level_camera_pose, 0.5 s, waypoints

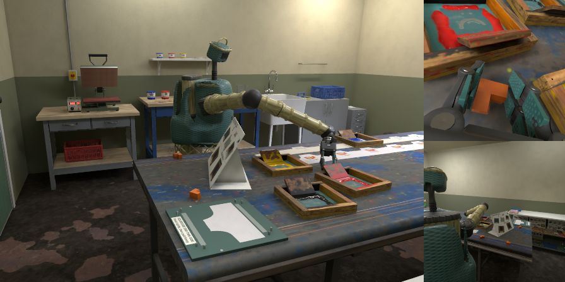R 634 564 1636, -18 62 -76, -97 -1 22, 43. Base. Camera 597, 0 26 97, 100 -1 0
R659641659482562424403499522043 B500500500

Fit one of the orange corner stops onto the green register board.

R659625659482562424402498522034
